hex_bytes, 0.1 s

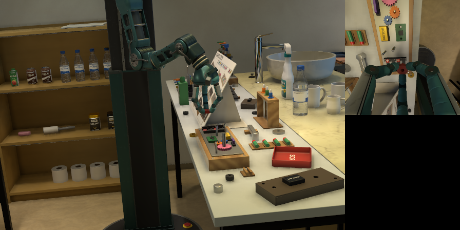R 97 414 1584, 0 100 0, -89 0 46, 20, tips 0 -18 152, 16 9 152, -16 9 152. Base. Camera 1373, -2 26 97, 100 7 0

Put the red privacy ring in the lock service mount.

82377D859800800800F68800800800800800800800800800800800800
